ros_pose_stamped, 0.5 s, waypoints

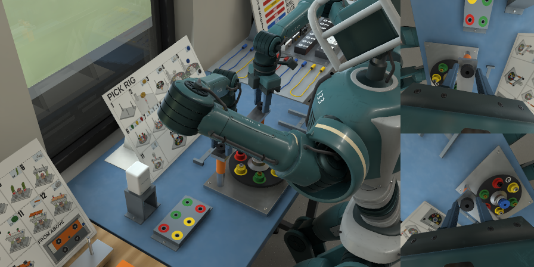R 351 -116 961, 0 0 -100, -86 51 0, 39. L 349 119 961, 0 0 -100, 99 -11 0, 39. Base. Camera -139 934 1780, 44 -64 -63, -83 -56 -1
right_pose: {position: {x: 0.3512, y: -0.1163, z: 0.9610}, orientation: {x: 0.493, y: -0.870, z: -0.001, w: 0.001}}
right_gripper: {position: 0.0390}
left_pose: {position: {x: 0.3493, y: 0.1192, z: 0.9605}, orientation: {x: -0.746, y: -0.666, z: -0.002, w: 0.000}}
left_gripper: {position: 0.0394}
base: {forward: 0.0000, left: 0.0000, turn_left: 0.000}

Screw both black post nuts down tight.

right_gripper: {position: 0.0150}
left_pose: {position: {x: 0.3491, y: 0.1189, z: 0.9607}, orientation: {x: -0.746, y: -0.666, z: -0.002, w: 0.000}}
left_gripper: {position: 0.0154}
base: {forward: -0.0001, left: 0.0000, turn_left: 0.000}
